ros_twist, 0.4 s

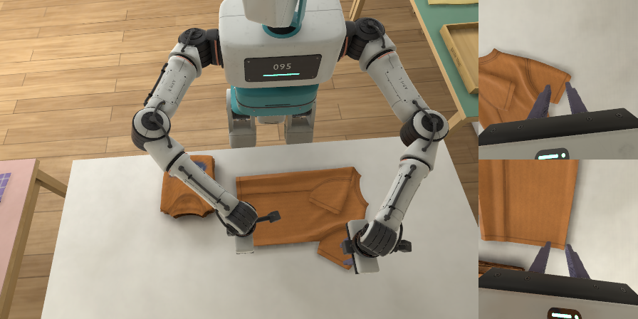R 542 -123 54, 0 0 -100, 100 4 0, 39. L 599 180 59, 0 0 -100, 100 3 0, 38. Base. Camera 716 -94 1006, -42 -4 -90, 2 100 -5

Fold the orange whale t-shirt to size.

right_twist: {linear: {x: 0.014, y: 0.001, z: -0.067}, angular: {x: 0.00, y: 0.01, z: 0.00}}
right_gripper: {position: 0.039}
left_twist: {linear: {x: 0.022, y: -0.002, z: -0.080}, angular: {x: 0.00, y: 0.00, z: 0.00}}
left_gripper: {position: 0.038}
cmd_vel: {linear: {x: 0.000, y: 0.000}, angular: {z: 0.000}}
